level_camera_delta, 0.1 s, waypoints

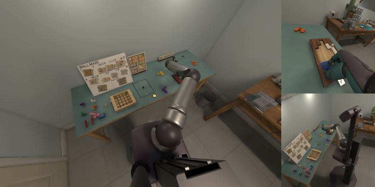R 400 754 746, 13 92 36, 96 -3 -28, 1, tips 16 36 125, 16 60 126, 7 44 65, -10 42 57, -22 41 52. Base. Camera 790, 0 84 54, 100 0 0

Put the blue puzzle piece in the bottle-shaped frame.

R499501500499501500508t500493500i500505499m500500501r500499501l501499501 B500500500
